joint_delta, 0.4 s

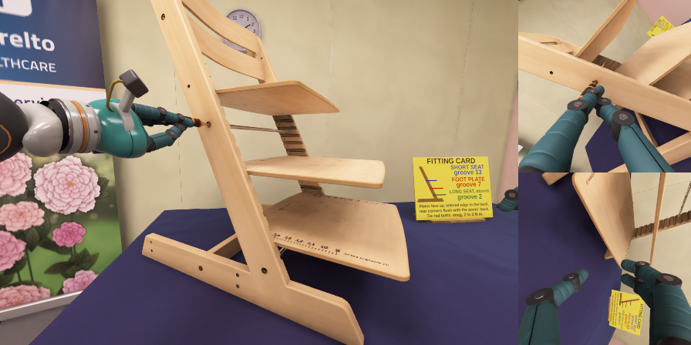R joints 33 104 -52 120 -1 -12 96, 492 -389 239, 83 25 -50, 47 15 87, 46, tips 0 -32 145, 12 31 147, -12 31 146. L joints 34 35 -14 118 23 -38 65, 590 137 378, 89 -45 1, -30 -61 -74, 0, tips 0 -12 147, 12 -9 155, -12 -36 157. Torso joints 484. Base. Head 0 9. Camera 200 0 361, 99 0 -15, 0 -100 0

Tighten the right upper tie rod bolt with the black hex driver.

R503498497498504501496500t500500500i500500500m500500500 L512528478488499523464500t500467471i500499500m500562481 B500500500
